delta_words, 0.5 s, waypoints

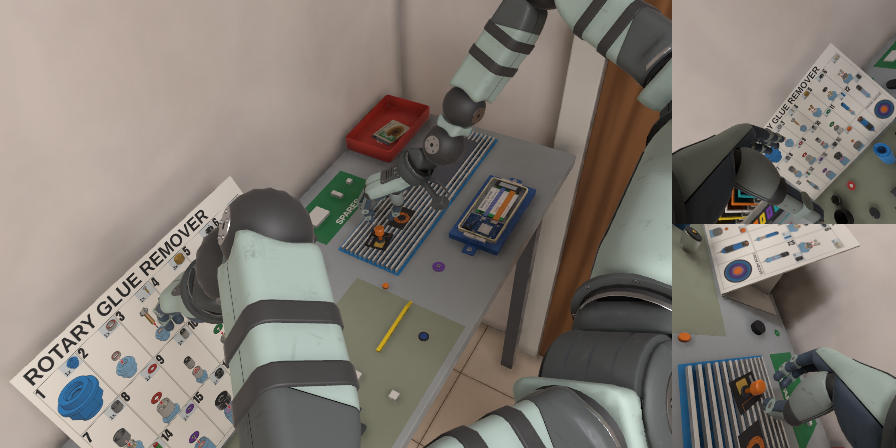R -4 811 809, -9 99 10, -99 -10 8, 23, tips 13 22 104, 20 57 105, 5 57 105, -8 34 56. L -197 548 390, 0 100 0, 84 0 -54, 81, tips 13 10 103, 18 -89 104, 3 -89 105, -11 -90 102. Base. Camera 879, -8 71 70, 99 11 0

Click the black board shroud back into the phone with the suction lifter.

R left 4 down 19 near 7 cw 1t500500500i500500500m500500500r500500499 L right 0 B500500500
